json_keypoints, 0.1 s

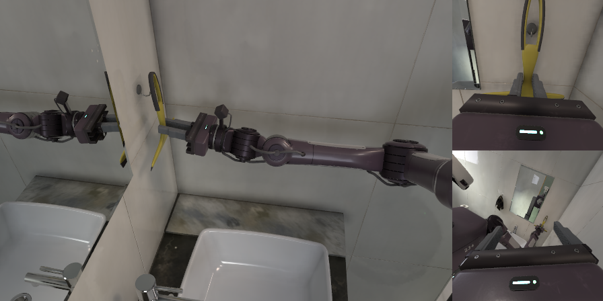R 316 31 772, -35 93 -9, 84 35 42, 110. L 347 845 414, 7 99 9, 100 -7 1, 20. Camera -381 542 988, 74 15 -65, 18 -98 -2
{"right": {"points": [357.6, -81.0, 782.1, 261.4, 8.2, 744.3, 370.2, 53.8, 799.1]}, "left": {"points": [338.1, 725.6, 403.0, 366.7, 843.3, 413.9, 326.9, 846.2, 413.6]}}

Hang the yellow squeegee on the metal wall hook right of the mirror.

{"right": {"points": [357.5, -79.6, 782.0, 261.4, 9.6, 744.2, 370.0, 55.2, 799.1]}, "left": {"points": [339.7, 744.0, 389.2, 358.6, 862.4, 400.1, 338.3, 863.9, 400.1]}}
